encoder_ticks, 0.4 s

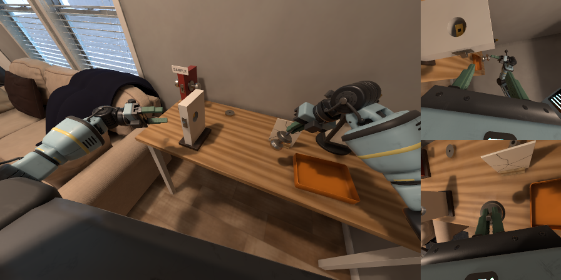R joints 79 31 -42 87 -119 90 42, 616 -187 220, 36 31 -88, 1 -95 -32, 8. L joints 54 59 -35 79 -28 62 -22, 550 318 245, 35 -94 -3, -37 -17 91, 68. Torso joints 475. Base. Camera 145 19 577, 68 17 -71, 24 -97 0
2942,2397,1569,3042,698,3069,2524,8,2663,2714,1649,2948,1728,2755,1803,68,475,0,0,2048

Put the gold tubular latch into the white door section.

2935,2365,1635,2987,789,3079,2622,1,2691,2754,1690,3027,1682,2761,1719,79,475,0,0,2048
